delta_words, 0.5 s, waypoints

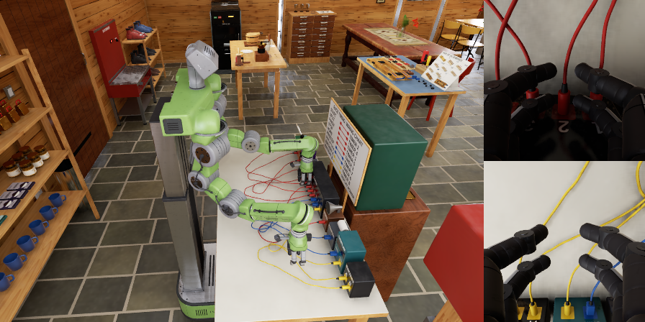R 194 1020 755, 0 100 0, -5 0 100, 31, tips 18 -23 147, 18 23 146, -18 23 147, -18 -24 147. L 325 1068 1302, -3 100 0, -7 0 100, 17, tips 19 17 146, 18 -15 145, -18 -17 146, -18 18 146. Base. Camera 1918, -1 57 82, 100 3 0

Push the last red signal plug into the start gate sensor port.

R close 1t500500500i500500500m500500500r500500500 L left 11 up 30 away 27 open 9t500503501i500494501m500496501r500503501 B500500500
